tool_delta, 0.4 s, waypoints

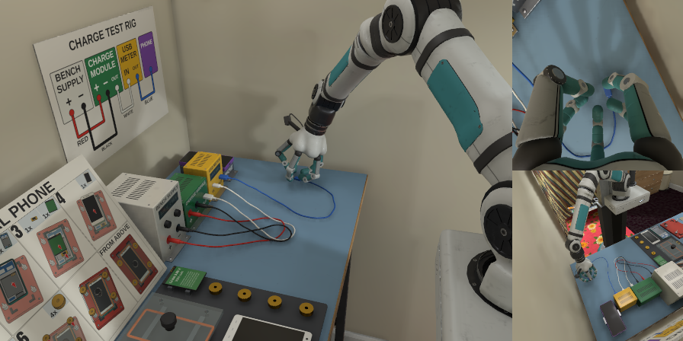R 87 620 1059, -32 94 9, 90 33 -27, 28, tips 0 -22 132, 24 -8 147, 13 18 133, -13 18 133, -23 -8 147. Base. Camera 647, -2 50 87, 100 4 0

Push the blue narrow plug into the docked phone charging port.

R511513502499508521501t500500500i500500500m501499500r500500501l500500500 B500500500
